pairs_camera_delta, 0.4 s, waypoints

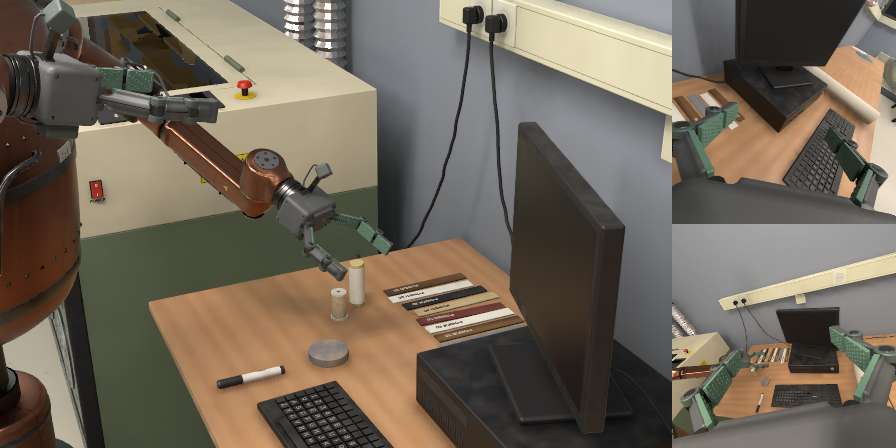R -177 -148 1103, 77 -3 64, 61 32 -72, 138. L 56 69 1705, 73 61 -31, -57 27 -78, 138. Camera 994, -3 -91 -41

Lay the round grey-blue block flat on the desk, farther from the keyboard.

R: position x=+0 y=+0 z=+0 | L: position x=-89 y=+127 z=+129 rotation rx=+13.3 ry=-18.0 rz=+9.0
